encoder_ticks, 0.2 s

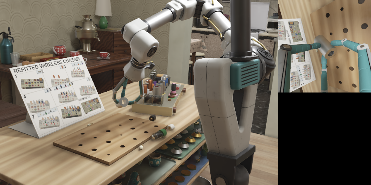R joints 132 25 -113 120 -99 79 129, 528 -62 148, 52 -17 -84, -66 55 -52, 33, tips 0 -18 197, 23 12 199, -23 11 198. Torso joints 252. Base. Camera -368 847 548, 64 -72 -28, -74 -67 3
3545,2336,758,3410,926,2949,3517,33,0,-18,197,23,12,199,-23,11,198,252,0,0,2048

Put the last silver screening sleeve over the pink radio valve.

3572,2551,736,3451,920,2892,3537,18,0,-16,196,3,8,193,-4,8,193,252,0,0,2048
